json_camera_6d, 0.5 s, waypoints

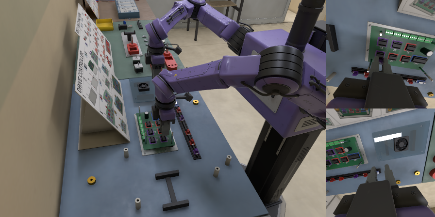R -31 -131 1040, -3 77 64, -22 -63 75, 25. L 6 81 895, -2 77 64, -22 -63 74, 13. Base. Camera 696, 3 -77 -64
{"right": {"position": [-0.031, -0.131, 1.040], "rotation": [-0.975, 0.117, -0.190, -0.221, -0.627, 0.747], "gripper": 0.025}, "left": {"position": [0.006, 0.081, 0.895], "rotation": [-0.975, 0.130, -0.180, -0.221, -0.630, 0.744], "gripper": 0.013}, "base": [0.000, 0.000, 0.000]}

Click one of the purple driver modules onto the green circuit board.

{"right": {"position": [-0.031, -0.132, 1.040], "rotation": [-0.975, 0.118, -0.190, -0.221, -0.627, 0.747], "gripper": 0.025}, "left": {"position": [0.002, 0.089, 0.899], "rotation": [-0.975, 0.124, -0.183, -0.220, -0.629, 0.745], "gripper": 0.000}, "base": [0.000, 0.000, 0.000]}
